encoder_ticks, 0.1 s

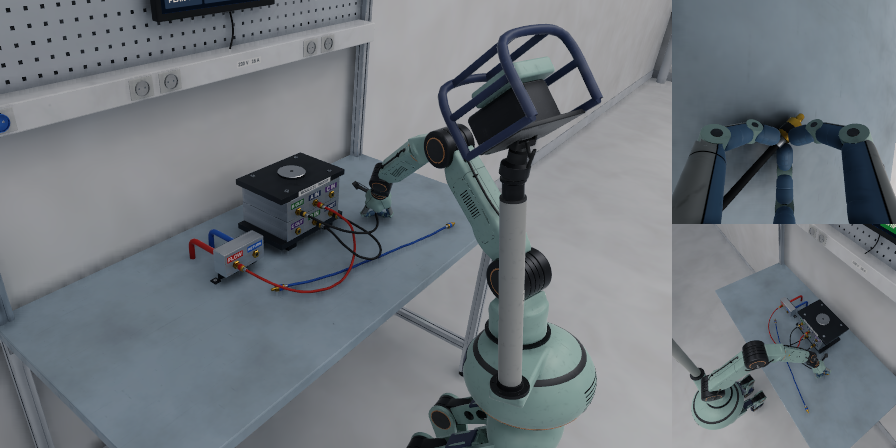R joints 23 33 91 -44 23 133, 556 -333 15, 31 -48 -82, -50 -82 29, 11, tips 0 -14 132, 12 7 131, -11 7 132. Torso joints 201. Base. Camera -280 1257 1009, 46 -73 -51, -83 -55 4
2309,2427,3084,1550,2308,3557,11,0,-14,132,12,7,131,-11,7,132,201,0,0,2048

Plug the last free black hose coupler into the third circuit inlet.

2311,2401,3078,1601,2331,3500,0,0,-11,130,11,6,131,-8,3,130,201,0,0,2048
